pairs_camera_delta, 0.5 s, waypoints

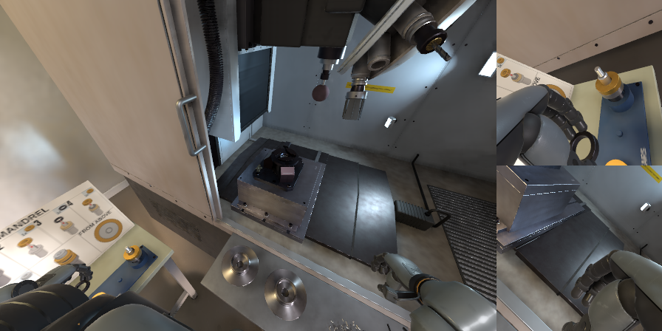R 383 325 479, 1 76 65, 34 -61 71, 30, tips 17 23 124, 26 70 125, 6 70 124, -15 71 121. L -545 392 537, 0 77 64, 10 63 -77, 35, tips 17 -20 123, 26 -71 124, 6 -72 125, -14 -43 56. Base. Head 20 40. Camera 796, 0 -77 -64

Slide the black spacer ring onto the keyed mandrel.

R: position x=+0 y=+0 z=+0 thumb thumb_x=+0 thumb_y=+1 thumb_z=+0 index index_x=+0 index_y=+0 index_z=+0 middle middle_x=+0 middle_y=+0 middle_z=+0 ring ring_x=+0 ring_y=+0 ring_z=+0 | L: position x=+71 y=-96 z=+89 rotation rx=+0.3 ry=+22.6 rz=+18.6 grip=-14 thumb thumb_x=+1 thumb_y=-10 thumb_z=-2 index index_x=+0 index_y=+5 index_z=-1 middle middle_x=+0 middle_y=+5 middle_z=-1 ring ring_x=+0 ring_y=+0 ring_z=+0 | base forward=+0 left=+0 turn_left=+0.0 | head pan=-0.1 tilt=-0.1
